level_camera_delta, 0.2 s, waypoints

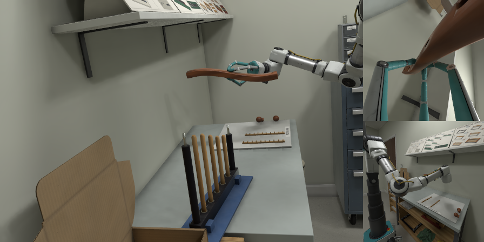R 191 202 1544, -82 -13 -55, 23 -96 -12, 13, tips 0 -29 198, 4 3 197, -2 4 197. Base. Camera 560, -4 25 97, 99 14 0

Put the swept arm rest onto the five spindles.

R510499493497494507523t500531490i465480479m534478478 B500500500
